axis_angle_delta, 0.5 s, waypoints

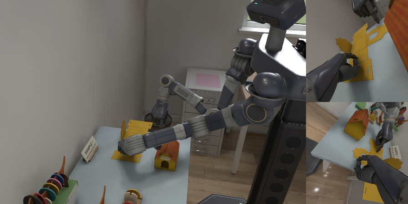R 451 -109 831, -3 -16 -99, 22 96 -16, 0, tips 32 78 95, 29 110 121, 5 40 64, -10 37 59, -22 37 55. L 571 139 801, 18 -9 -98, -35 92 -15, 0, tips 33 -78 95, 29 -110 121, 5 -40 64, -10 -38 59, -22 -37 54. Base. Camera 332 1019 1600, 13 -86 -48, -99 -17 3

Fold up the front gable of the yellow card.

right position: 0.3 0.6 -1.3; rotation: -0.43 0.90 -0.02 0.6; thumb: 0.1 -0.1 -0.1; index: 0.0 0.0 0.0; middle: 0.0 0.0 0.1; ring: 0.0 0.0 0.0; little: 0.0 0.0 0.0
left position: 0.0 0.1 -0.3; rotation: 0.96 0.28 -0.04 0.9; thumb: 0.0 0.0 0.0; index: 0.0 0.7 0.2; middle: 0.0 0.0 0.1; ring: 0.0 0.0 0.0; little: 0.0 0.0 0.1
base: 0.0 0.0 0.0
